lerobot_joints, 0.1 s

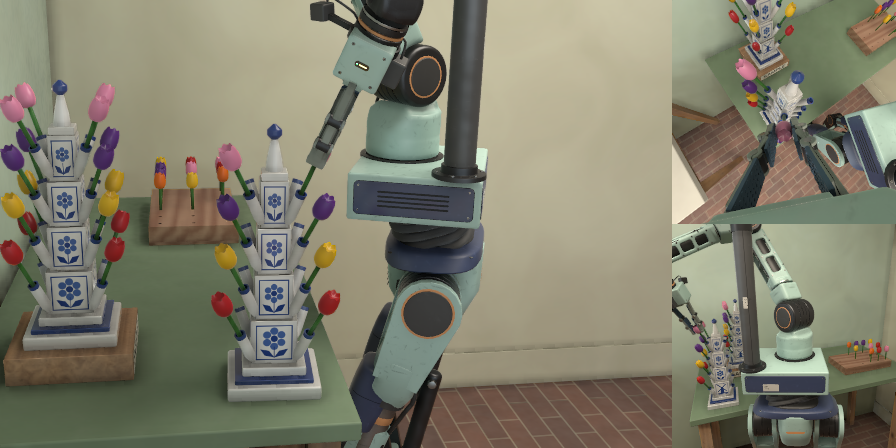R joints -47 30 66 103 -44 91 123, 95 392 384, 42 -22 -88, -2 -97 24, 24. Torso joints 425. Base. Camera -147 1579 643, 17 -94 -29, -98 -19 3
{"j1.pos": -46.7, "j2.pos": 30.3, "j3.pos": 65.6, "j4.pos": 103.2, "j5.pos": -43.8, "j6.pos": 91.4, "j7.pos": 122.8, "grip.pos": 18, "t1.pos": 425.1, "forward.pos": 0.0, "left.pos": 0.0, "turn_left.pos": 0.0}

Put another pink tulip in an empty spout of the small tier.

{"j1.pos": -46.4, "j2.pos": 30.4, "j3.pos": 65.4, "j4.pos": 104.0, "j5.pos": -44.1, "j6.pos": 90.5, "j7.pos": 122.9, "grip.pos": 1, "t1.pos": 425.1, "forward.pos": 0.0, "left.pos": 0.1, "turn_left.pos": 0.0}
